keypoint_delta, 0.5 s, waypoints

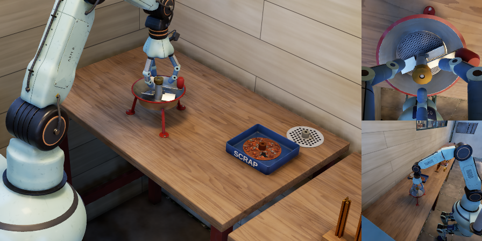R -49 949 1685, 0 100 -1, 40 -1 -92, 60, tips 0 -38 146, 33 19 146, -33 20 147. Base. Camera 1102, 1 55 84, 100 -2 0

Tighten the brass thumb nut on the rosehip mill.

R494423491501500496498501504t500500500i500500500m500500500
